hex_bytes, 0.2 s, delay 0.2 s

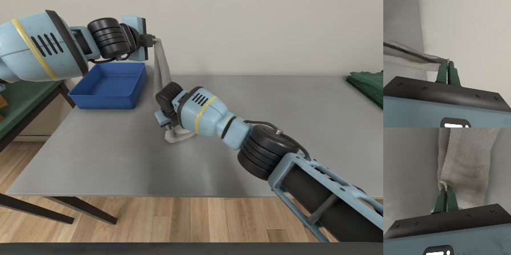R -90 484 439, -11 96 28, 85 -6 53, 6. L -142 187 581, 25 30 92, 8 -95 29, 5. Base. Head 0 49. Camera 516, 0 75 66, 100 0 0

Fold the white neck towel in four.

81E81F762800800800F04800800800800800800FFF800800800800800
